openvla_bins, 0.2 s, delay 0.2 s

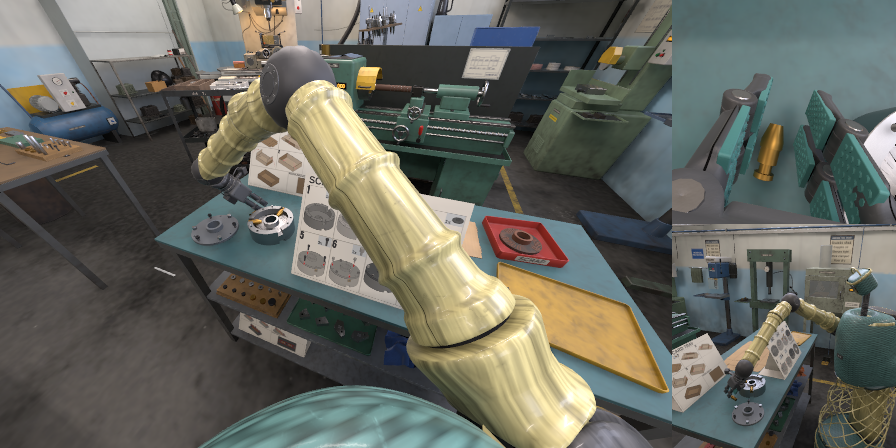R -308 -80 885, 37 36 86, 76 42 -50, 30. Base. Head -20 40. Camera 553, 0 -77 -64

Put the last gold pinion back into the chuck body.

128 129 129 128 128 128 68 128 128 128 128 128
